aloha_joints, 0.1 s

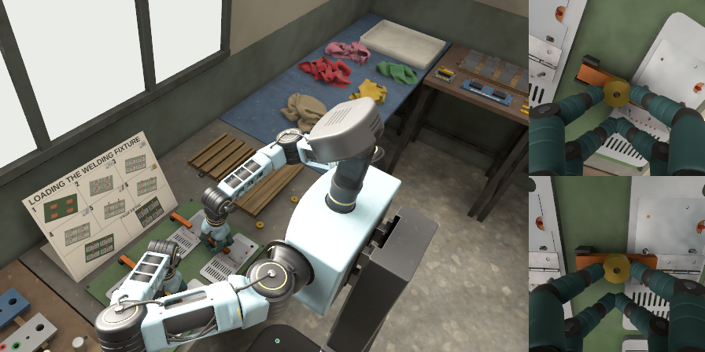R joints 68 15 -95 95 -112 82 81, 387 15 32, -1 0 -100, -100 -3 1, 21, tips 18 -18 130, 19 19 130, -19 3 131, -19 -7 130. L joints 90 60 -120 119 -106 64 -91, 378 238 33, 0 0 -100, -89 -45 0, 20, tips 20 18 130, 19 -19 131, -19 -5 130, -19 5 130. Torso joints 765. Base. Camera -96 626 1139, 35 -62 -70, -81 -57 10
[1.568, 1.055, -2.102, 2.079, -1.857, 1.114, -1.586, 0.18, 0.020, 0.018, 0.130, 0.019, -0.019, 0.131, -0.019, -0.005, 0.130, -0.019, 0.005, 0.130, 1.183, 0.261, -1.651, 1.663, -1.961, 1.435, 1.411, 0.18, 0.018, -0.018, 0.130, 0.019, 0.019, 0.130, -0.019, 0.003, 0.131, -0.019, -0.007, 0.130, 0.765, 0.000, 0.000, 0.000]

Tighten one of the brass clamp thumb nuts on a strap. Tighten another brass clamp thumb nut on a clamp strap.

[1.575, 1.057, -2.105, 2.077, -1.852, 1.112, -1.650, 0.05, 0.018, -0.004, 0.120, 0.019, 0.016, 0.111, -0.019, 0.025, 0.108, -0.019, -0.025, 0.108, 1.179, 0.262, -1.646, 1.664, -1.968, 1.437, 1.470, 0.05, 0.019, 0.004, 0.119, 0.019, -0.014, 0.112, -0.019, -0.028, 0.106, -0.019, 0.025, 0.108, 0.765, 0.000, 0.000, 0.000]
